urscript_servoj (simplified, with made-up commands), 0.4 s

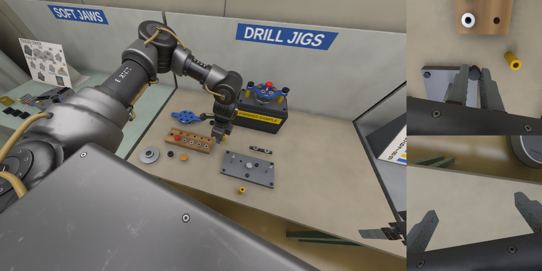R joints 113 72 -120 130 -79 0 115, 361 -440 170, 0 0 -100, -51 86 0, 110. L joints 97 17 -114 106 -67 1 85, 482 131 116, 0 0 -100, 100 -4 0, 17. Torso joints 773. Base. Head 27 54. Camera 115 33 659, 52 27 -81, 45 -89 0
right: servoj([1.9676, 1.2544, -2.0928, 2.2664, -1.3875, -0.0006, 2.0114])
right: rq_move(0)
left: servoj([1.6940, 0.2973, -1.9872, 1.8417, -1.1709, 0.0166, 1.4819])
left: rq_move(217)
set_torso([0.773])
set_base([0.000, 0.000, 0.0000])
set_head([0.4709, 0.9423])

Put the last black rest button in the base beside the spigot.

right: servoj([1.9684, 1.2542, -2.0924, 2.2666, -1.3880, 0.0002, 2.0116])
left: servoj([1.6871, 0.0592, -1.9293, 1.7092, -1.2014, 0.0686, 1.6014])
left: rq_move(255)
set_base([0.000, 0.000, 0.0002])
